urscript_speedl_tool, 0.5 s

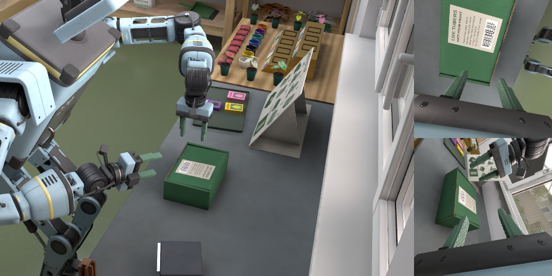R -84 945 1254, 78 15 61, 24 -97 -7, 60. L 28 960 1452, 1 100 -1, -96 1 29, 60. Base. Camera 1108, 4 55 83, 100 -8 0

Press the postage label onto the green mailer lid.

speedl(in_tool([0.000, 0.000, 0.000, 0.00, 0.00, 0.00]), a=5) # right
rq_move(116) # right
speedl(in_tool([-0.179, 0.011, -0.070, 0.00, 0.00, 0.00]), a=5) # left
rq_move(117) # left
set_base([0.000, 0.000, 0.000])
